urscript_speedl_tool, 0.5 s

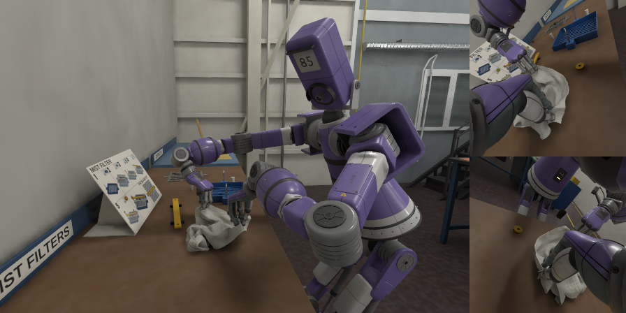R -122 382 904, 1 100 -1, 90 -2 -44, 0, tips 15 36 125, 22 49 125, 4 48 124, -12 47 121. L 23 381 767, -1 100 1, 71 1 -71, 0, tips 15 -38 126, 21 -52 126, 4 -50 127, -12 -47 122. Base. Camera 465, 0 19 98, 100 0 0

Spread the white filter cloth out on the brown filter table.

speedl(in_tool([-0.029, 0.047, -0.191, -0.22, -0.05, 0.65]), a=5) # right
rq_move(255) # right
set_thumb([0.000, 0.000, 0.000]) # right
set_index([0.000, 0.000, 0.000]) # right
set_middle([0.000, 0.000, 0.000]) # right
set_ring([0.000, 0.000, 0.000]) # right
speedl(in_tool([-0.098, 0.052, -0.192, 0.23, 0.00, 0.13]), a=5) # left
rq_move(255) # left
set_thumb([0.000, 0.000, 0.000]) # left
set_index([0.000, 0.000, 0.000]) # left
set_middle([0.000, 0.000, 0.000]) # left
set_ring([0.000, 0.000, 0.000]) # left
set_base([0.000, 0.000, 0.000])
